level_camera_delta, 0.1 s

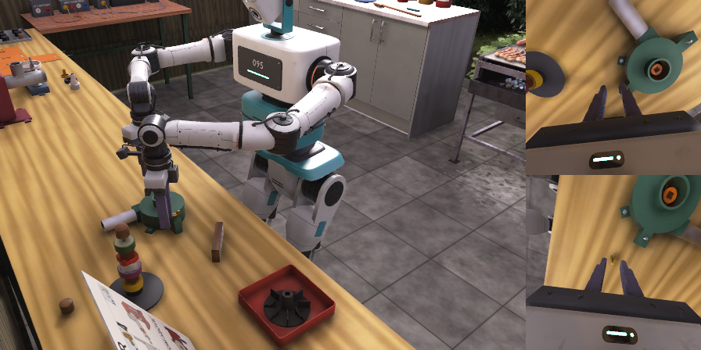R -345 732 1194, 1 100 0, -65 0 -76, 32. L -252 726 940, 1 100 0, -2 0 100, 32. Base. Camera 792, 0 53 85, 100 0 0

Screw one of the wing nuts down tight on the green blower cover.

R500500500 L487499507500500501501 B500500500
